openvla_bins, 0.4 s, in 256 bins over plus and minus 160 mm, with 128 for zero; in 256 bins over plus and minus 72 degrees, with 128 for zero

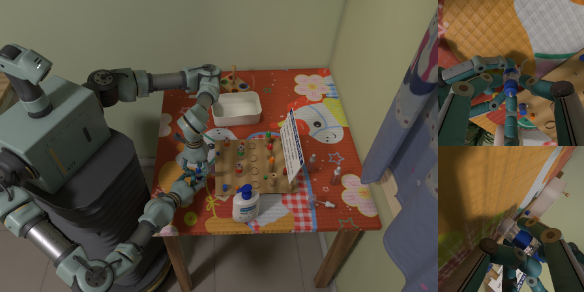R -78 125 1298, 47 -36 81, 16 -87 -48, 29, tips 0 28 102, 19 7 151, -18 6 151. L -75 84 1264, 3 64 77, 18 -76 62, 26, tips 0 21 147, 18 -11 147, -19 -10 147. Base. Camera 1102, -3 -64 -77

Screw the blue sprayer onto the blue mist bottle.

128 128 128 128 128 128 25 128 128 128 128 128 128 128 128 128 128 127 127 128 128 128 29 128 124 128 124 131 128 133 130 128 128 128 128
